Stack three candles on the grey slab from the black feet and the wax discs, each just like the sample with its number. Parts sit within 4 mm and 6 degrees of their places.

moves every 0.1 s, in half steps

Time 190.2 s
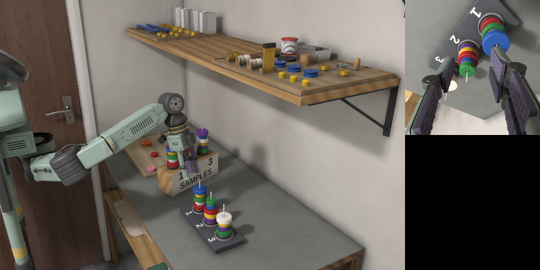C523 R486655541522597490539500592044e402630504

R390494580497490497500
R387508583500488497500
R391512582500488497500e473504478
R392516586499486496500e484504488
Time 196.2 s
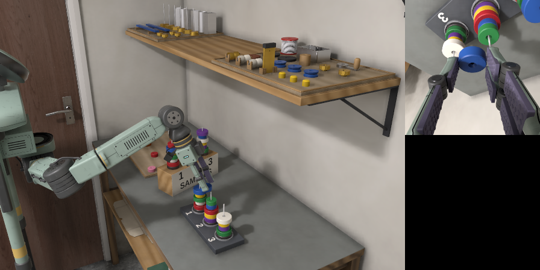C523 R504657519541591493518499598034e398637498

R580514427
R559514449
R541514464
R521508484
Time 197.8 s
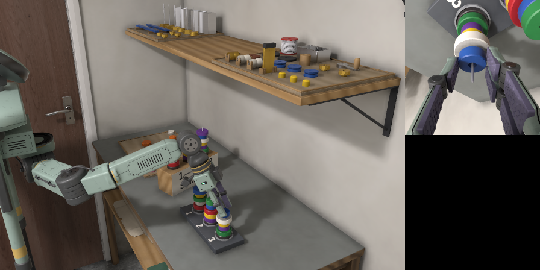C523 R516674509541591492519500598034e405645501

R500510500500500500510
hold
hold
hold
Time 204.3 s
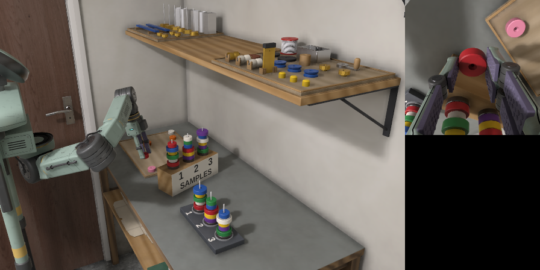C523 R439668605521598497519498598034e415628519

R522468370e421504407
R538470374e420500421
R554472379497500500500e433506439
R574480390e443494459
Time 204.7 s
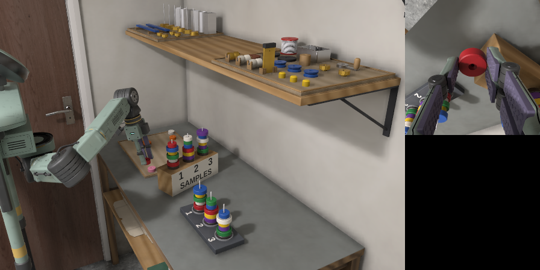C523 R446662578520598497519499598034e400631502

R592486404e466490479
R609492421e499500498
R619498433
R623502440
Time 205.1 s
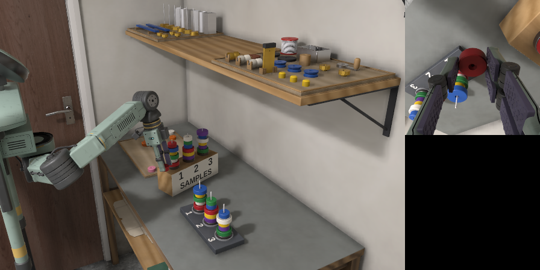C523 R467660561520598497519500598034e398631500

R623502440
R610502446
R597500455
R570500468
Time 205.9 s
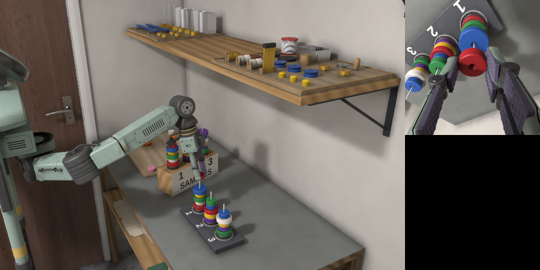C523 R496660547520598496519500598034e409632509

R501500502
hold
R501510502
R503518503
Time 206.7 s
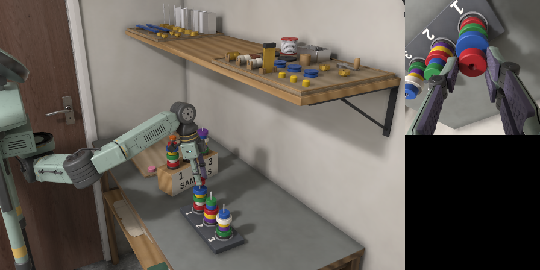C523 R497667547520598496519500598034e409635508

R500528500
R500512500500500500510
R500504500
hold
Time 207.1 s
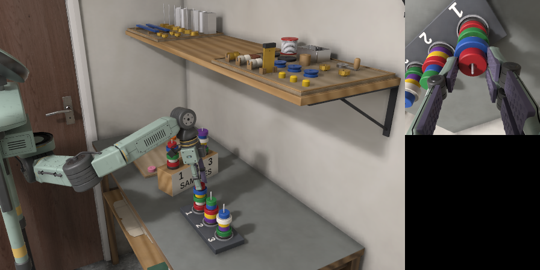C523 R497671547520598496519500598038e409637507

hold
hold
hold
R481488503
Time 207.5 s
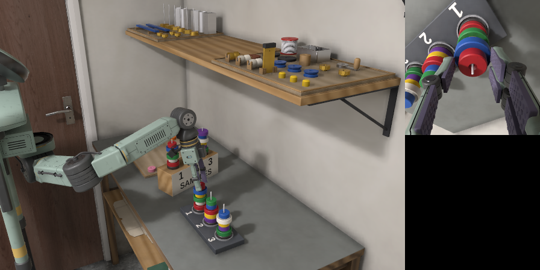C523 R497671547520598496519500598044e409637507

R460474509
R430458524502496499500
R408452538502494499500
R394458558499490498500
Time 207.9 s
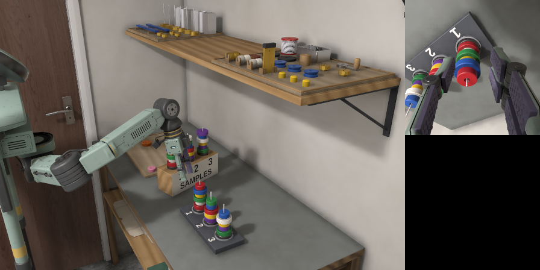C523 R481662553522597497516500599044e402634502

R390468575499484498500
R389478586499480498500
R393484591500480497500
R397488595500480497500
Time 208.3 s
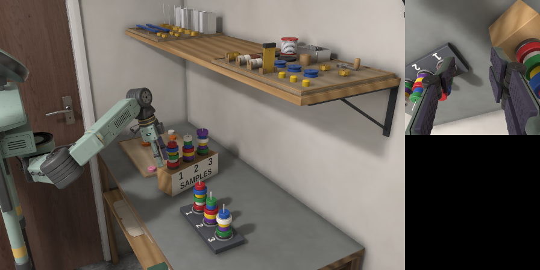C523 R459658571526597499503500600044e397630500

R403490598502478499500
R411494607502474499500
R423498618502474496500
R437506629502472496500
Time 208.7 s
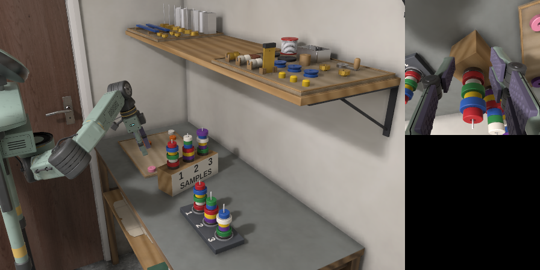C523 R441657594529596504486501599044e402625506

R456510632502472496500
R469516638503470495500e577498595
R485518638503472495500e581512602
R498524640505470496500e573514608
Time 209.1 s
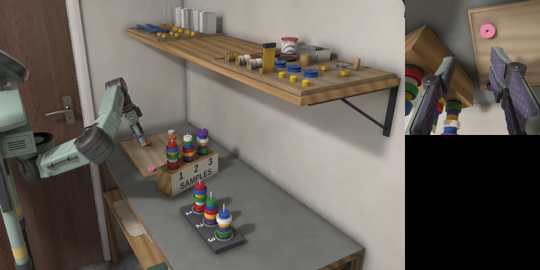C523 R436660622531595510466501594044e416623525

R509526638506470495500e572532613
R516530640505470493500e565540614
R523532639505470493500e549532611
R526532636505470493500
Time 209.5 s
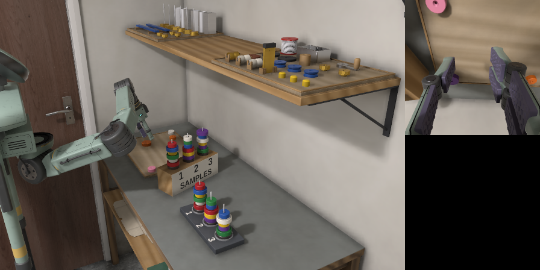C523 R440666651531593519447501585044e429628548

R526530636506470495500
R528530635508472493500
R528530635508472493500
R528532638506474495500
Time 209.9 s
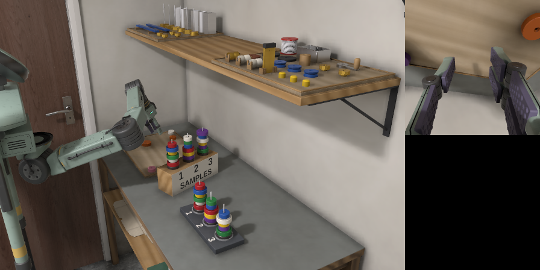C523 R445673679529592528431500572044e433633570

R528532635506476495500
R528530635506476495500
R528530635506478495500
R528532638506480495500
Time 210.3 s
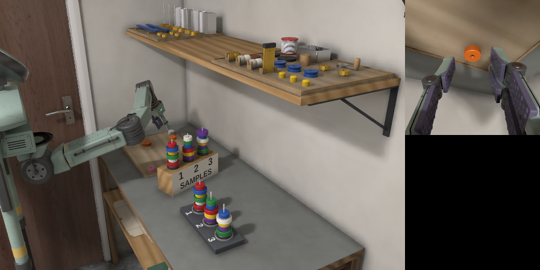C523 R450679707526590535420500560044e431639594

R528532632506482495500
R527526622506484495500
R524522604505488496500
R517516578
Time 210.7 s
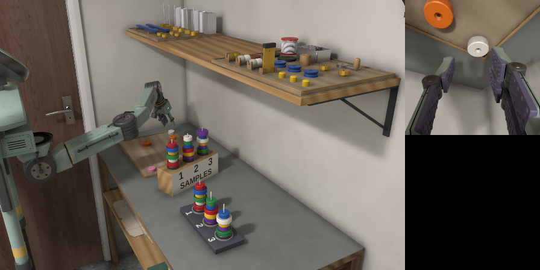C523 R455685731523589539414500552044e421645618

R511512549
R507504526503500497500
hold
hold
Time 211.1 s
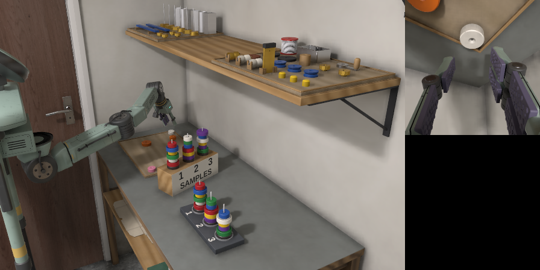C523 R456686736524588540414500551044e415646626

hold
hold
hold
R502520499
R502538499
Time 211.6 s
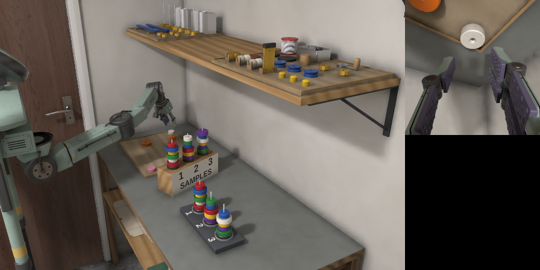C523 R456687736524588540414500551044e416647625

R502550499
R500544500
R500528500
R500516500500500500460
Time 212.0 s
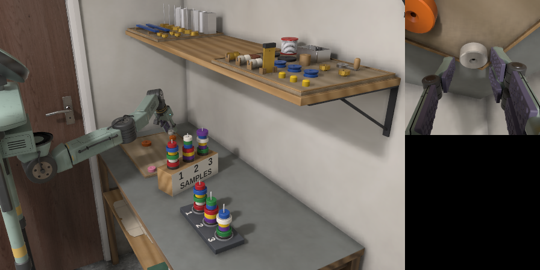C523 R456696735524588540414500551044e418651624

R500506500500500500460
R500502500500500500460
R500498500500500500460
hold
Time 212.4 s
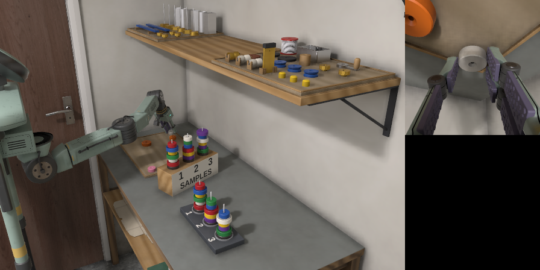C523 R456697735524588540414500551035e418652624

hold
R500500500
hold
R500498500
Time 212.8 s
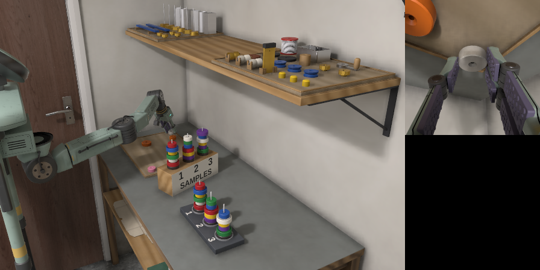C523 R456696735524588540414500551034e418651624

R500480500
R499460493
R494444457500502500500
R490440419500506500500
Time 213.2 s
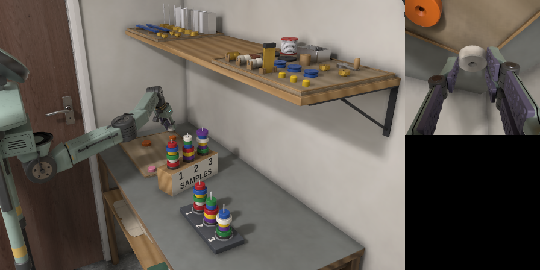C523 R456690733525588540415500552034e420648621

R486446387500508500500
R483462377500510503500
R482472367497512503500
R483472368497514503500
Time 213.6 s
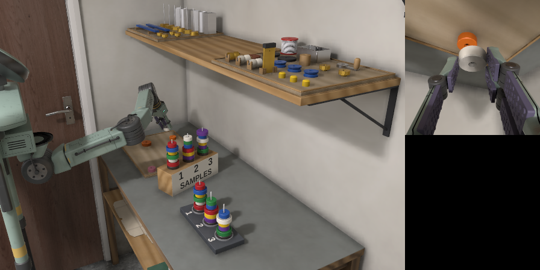C523 R453680708528588539419500558034e431640594

R482472367497514503500
R481472368498516501500
R482474370498516501500
R482474370497516503500
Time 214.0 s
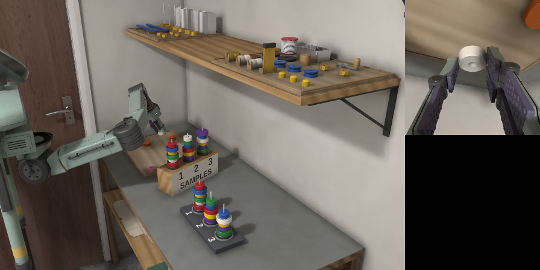C523 R449674680532588536426500567034e433634569

R482474370497518503500
R482472367498520501500
R482472370498520501500
R483472371498520501500
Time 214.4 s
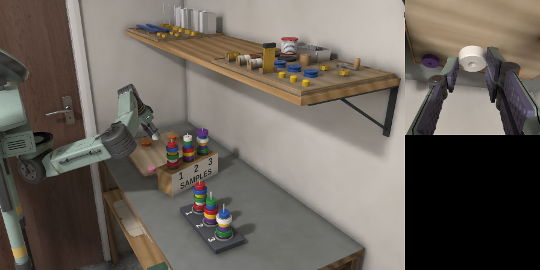C523 R445668653536588531435500576034e429630545

R483472368498520501500
R485472370497520503500
R486474366497520503500e446512396
R493476368498520501500
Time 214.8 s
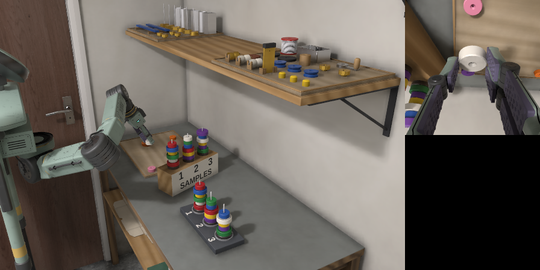C523 R441662626540588526446500584034e418630522

R503478367498520501500
R515478365498522501500
R526482366498522501500
R538486371498520501500
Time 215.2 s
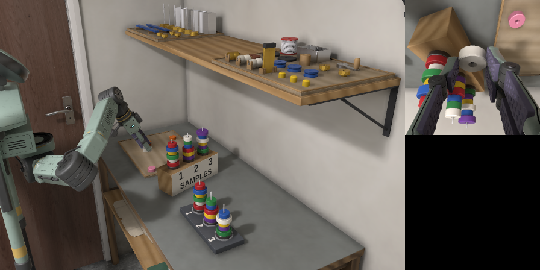C523 R444658598543588519459500591034e404636503

R552490375498520501500
R565494380500520500500
R577498385500520500500
R588502394500518500500
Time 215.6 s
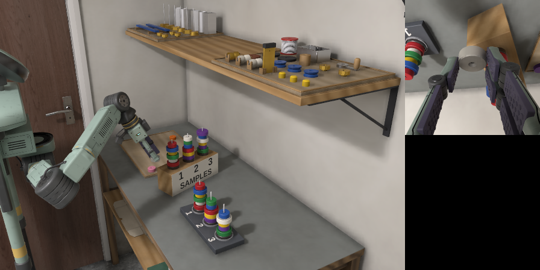C523 R456656573545588514472499596034e393643492

R597506402499518498500
R600508408499516498500
R603508408499516498500
R604508409499516498500
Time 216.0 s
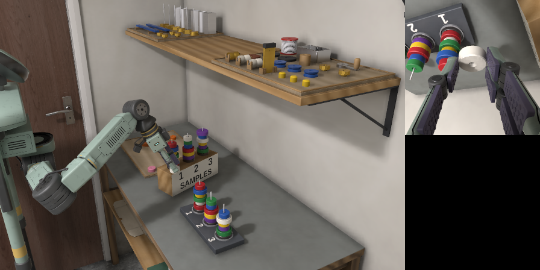C523 R476658554545589509483499598034e392646491

R605508411499514498500
R604506412499512498500
R592504420499510496500
R578504432499508496500
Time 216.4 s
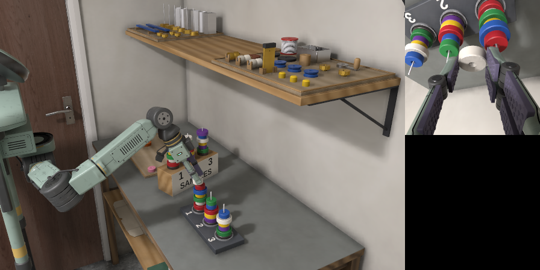C523 R497659536546589505491499600034e397646495

R557502450
R539500466
R520498483
hold
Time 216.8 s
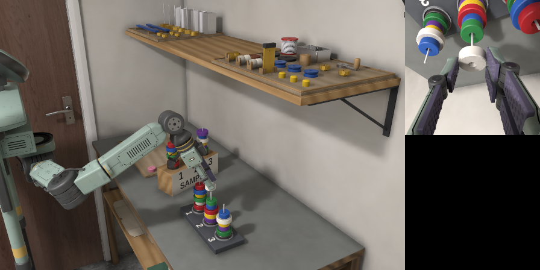C523 R505659528547588504493500600034e401645497

hold
hold
R503510500
R503520500
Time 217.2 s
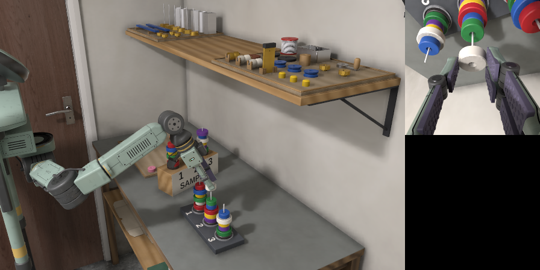C523 R505660528547588503493500600034e400646497

R501526502
R500530500
R500536500
R502538499
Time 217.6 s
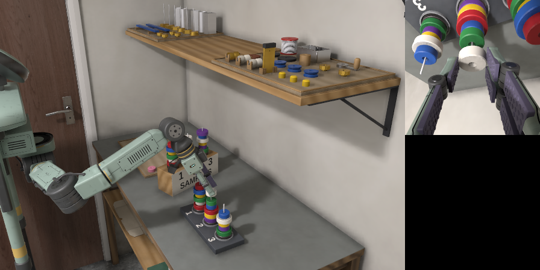C523 R506666528547588503493500600034e400649496

R500528500
R500512500500500500510
hold
R500500500
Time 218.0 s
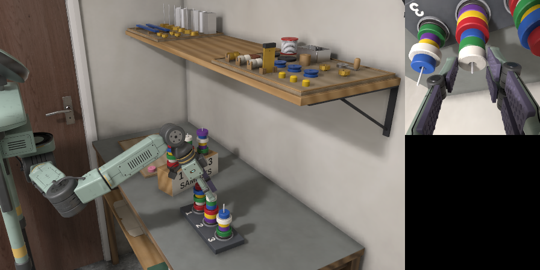C523 R506670528547588503493500600040e399651495

hold
hold
hold
R483488499
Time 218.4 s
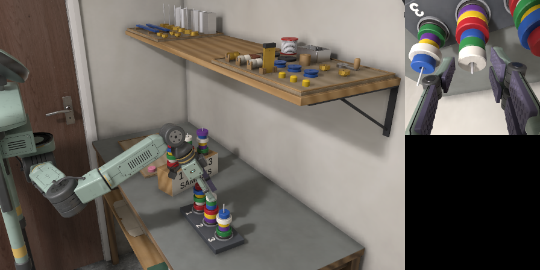C523 R505670528547588503493500600044e399651495

R463476503e481496487
R432468522500504500500e470492481
R410474546500508503516
R399480570500512503500
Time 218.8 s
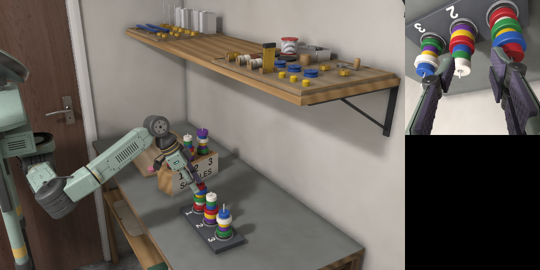C523 R490664534547588501497500600046e393649491

R398488584501516504500
R400494590501520507500
R400496592501522507500
R400496592501524507500e495432515
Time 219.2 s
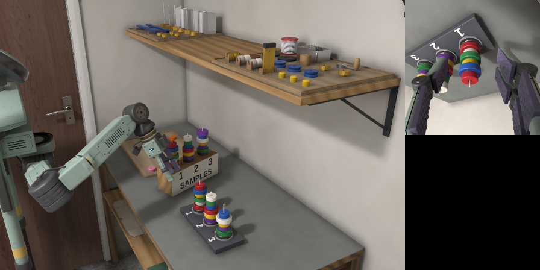C523 R469662553545589495511500599060e390643491

R402496594501526507500e500420524
R404496594501528507500
R410500600504530507500
R419504611504530507500e556442568
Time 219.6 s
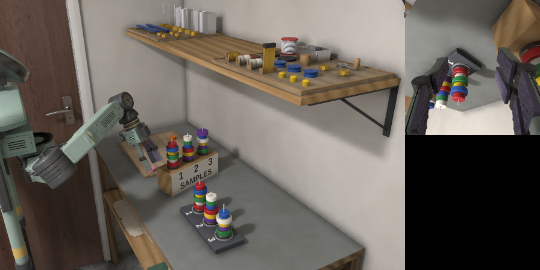C523 R450662573539591487532500595060e393628498

R434506616504530507500e572448586
R456512626504532507500
R484518628504532507500e584460620
R511524628504530507500e586480629
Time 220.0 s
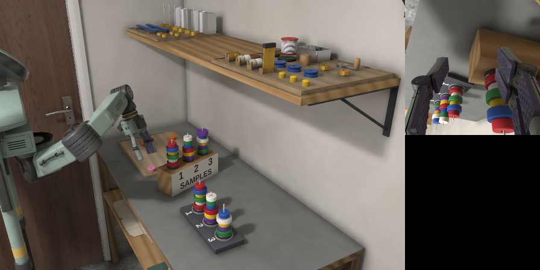C523 R443665599531593480552500585060e408617519

R535530626504530505500e592518630
R559532613505530503500e580534622
R576534609505530503500e563534618
R588536601505528503500
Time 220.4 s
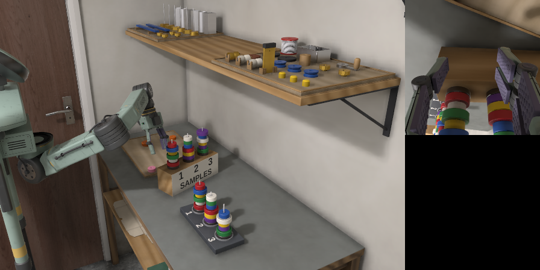C523 R456671623523594476570501572060e425621545

R593536594505526503500
R597538593506526500500
R597536590504524499500e515528614
R595536587504520499500
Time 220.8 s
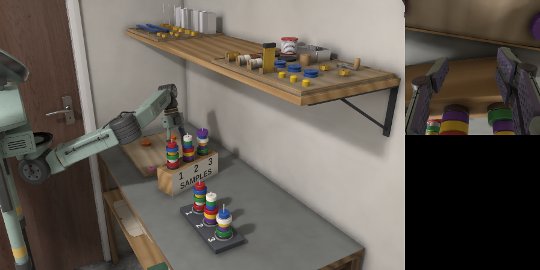C523 R475679642516595475582502557060e431628570

R593532586506518498500
R583532576504514499500
R571528566503510497500
R555520550503506497500
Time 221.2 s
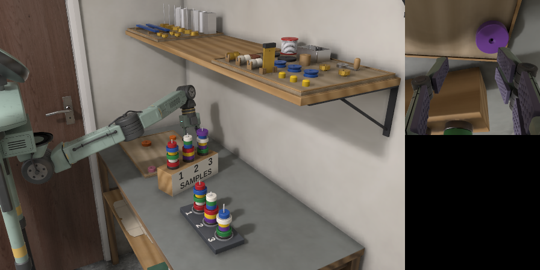C523 R491685657512596475587502549060e429637598

R543514537
R526510520
hold
hold
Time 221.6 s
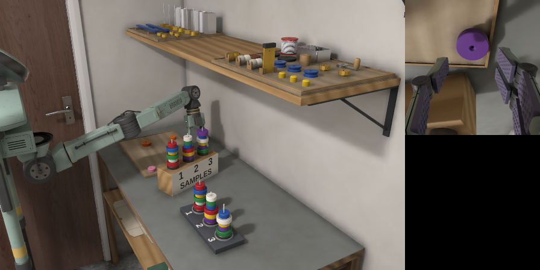C523 R495687661512596476588501548060e424642612

R504500499
hold
hold
R500512500
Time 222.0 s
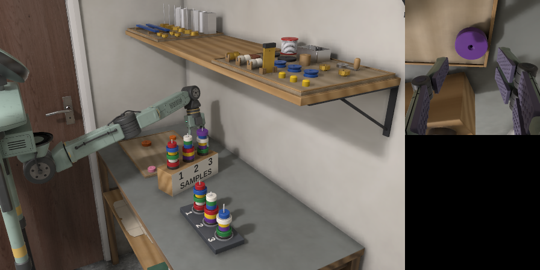C523 R495687661513596476587500549060e424642612

R500530500
R500544500499500498500
R502546499
R500536500
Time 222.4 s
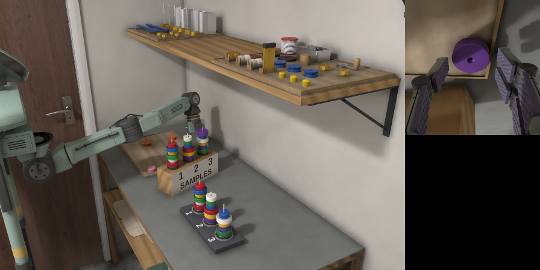C523 R495695660514596475587500549060e426644609

R500522497500500500460
R500508500500500500460
R500502500500500500460
R498502501501500502460
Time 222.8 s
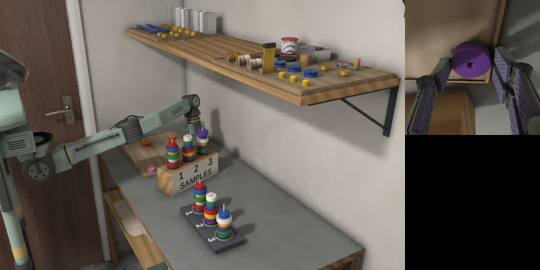C523 R495697660514596475588499548053e427645608

R498502501501500502460
R500504500500498500460
R500504500500498500490
R500490500500500500490
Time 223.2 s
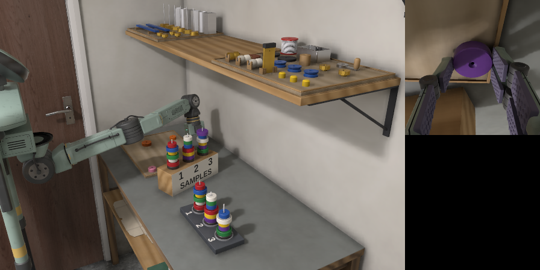C523 R495697660514596476587499549048e427645607

R499470498498500501490
R485452486
R465446466
R451446450
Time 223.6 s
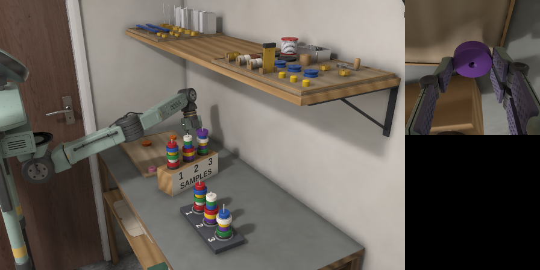C523 R491687656515596475587499549048e429640601

R432448434501498502500
R417452421
R407452409500498503500
R406454407
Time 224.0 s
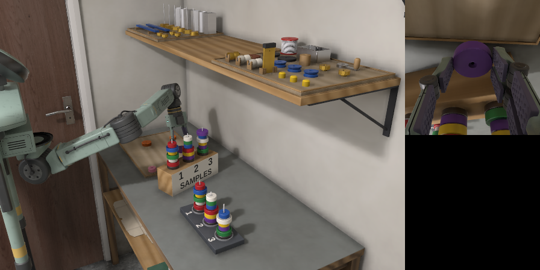C523 R474677640516596477586498551048e431628574

R404456408498498504500
R404458408498498504500
R404456406498498504500
R407456406498498504500
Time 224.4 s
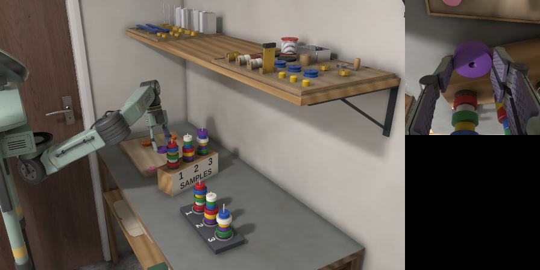C523 R454668621516596477585498553048e425619550

R416458401498496504500
R426460394
R444460381498498501500
R466462373498496501500
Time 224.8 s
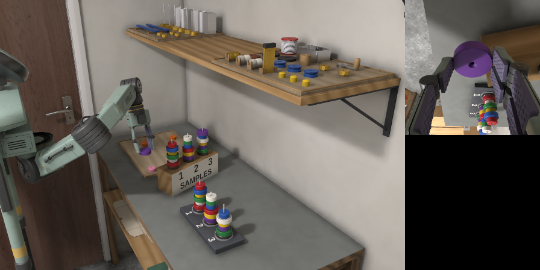C523 R440660598517596477584498555048e414615528

R497470369498496504500
R526476371498496504500
R554484376
R574490385497496500500e461526446
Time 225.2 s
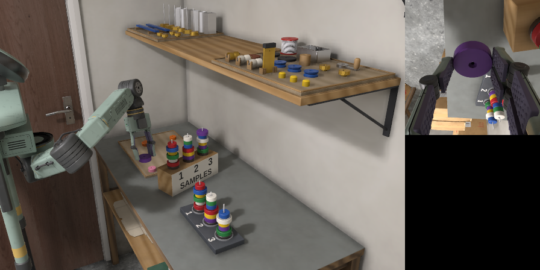C523 R447655573516596478582500557048e402622509

R591496394e471516464
R599500403499496498500e479506479
R604502406499496498500e491506489
R605502408499496498500e503510497
